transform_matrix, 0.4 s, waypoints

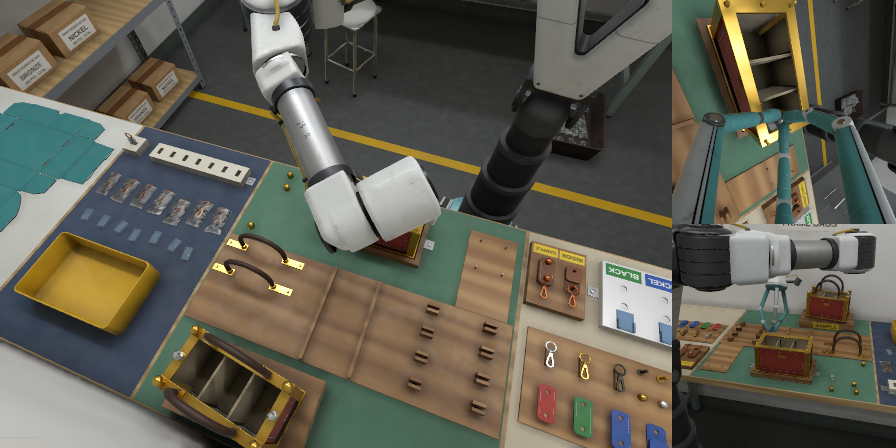R 378 -178 151, -53 -11 -84, -73 56 39, 5, tips 0 -11 199, 4 2 199, -10 6 199. Base. Camera 773 -84 740, -44 -28 -86, -49 87 -4
matrix: -0.427 -0.732 -0.531 0.378 -0.823 0.558 -0.108 -0.178 0.375 0.391 -0.840 0.151; gripper: 0.005; thumb: 0.000 -0.011 0.199; index: 0.004 0.002 0.199; middle: -0.010 0.006 0.199
base: 0.000 0.000 0.000

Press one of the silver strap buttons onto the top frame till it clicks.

matrix: -0.413 -0.562 -0.717 0.325 -0.705 0.695 -0.139 -0.082 0.577 0.448 -0.683 0.131; gripper: 0.000; thumb: 0.000 -0.007 0.198; index: 0.001 0.001 0.198; middle: -0.005 0.001 0.197
